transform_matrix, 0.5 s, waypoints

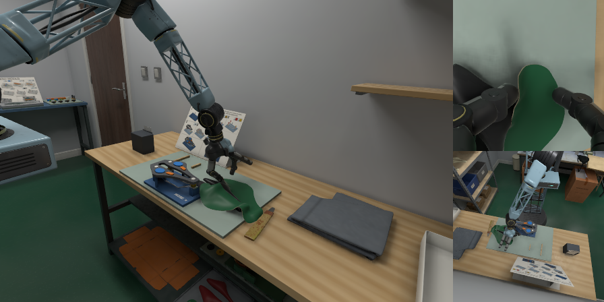R 731 -237 54, 24 -10 -97, 89 -37 26, 41, tips 0 -25 176, 30 124 157, 0 39 178, -30 125 157. Base. Camera -36 -726 514, 79 50 -36, 55 -84 4
matrix: 0.380 0.893 0.240 0.731 0.925 -0.367 -0.097 -0.237 0.001 0.259 -0.966 0.054; gripper: 0.041; thumb: 0.000 -0.025 0.176; index: 0.030 0.124 0.157; middle: 0.000 0.039 0.178; ring: -0.030 0.125 0.157
base: 0.000 0.000 0.000

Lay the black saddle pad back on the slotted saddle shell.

matrix: 0.380 0.893 0.240 0.731 0.925 -0.367 -0.097 -0.228 0.001 0.259 -0.966 0.056; gripper: 0.048; thumb: 0.000 -0.024 0.176; middle: 0.000 0.047 0.178; ring: -0.030 0.124 0.158
